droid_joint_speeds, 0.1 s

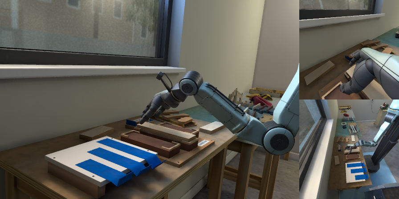R joints -21 13 112 -31 -82 86, 681 129 50, 54 32 -78, 51 -86 -1, 49, tips 19 9 149, 19 103 150, 8 53 90, -13 49 79. Torso joints 763. Base. Camera 162 986 304, 49 -85 -18, -86 -51 8

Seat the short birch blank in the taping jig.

[0.29, 0.15, -0.27, 0.69, 0.46, -0.78, 0.57, 0.000, 0.000, 0.000, 0.000, 0.000, 0.000, 0.000, 0.000, 0.000, 0.000, 0.000, 0.000, 0.000, 0.000, 0.000, 0.00]
